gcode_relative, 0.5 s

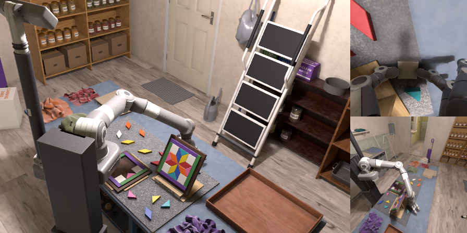R 606 -291 28, 4 -4 -100, 70 -71 6, 41, tips 0 -36 158, 30 120 161, 0 29 160, -30 120 161. Base. Camera -903 -674 1435, 79 25 -57, 34 -94 6

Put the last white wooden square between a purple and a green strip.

G91 G1 X0.0 Y-0.1 Z15.4 A0.0 B0.0 C0.0 S26.3
M100 (index) 0.0 -11.4 7.1
M100 (ring) 0.0 -11.9 7.6
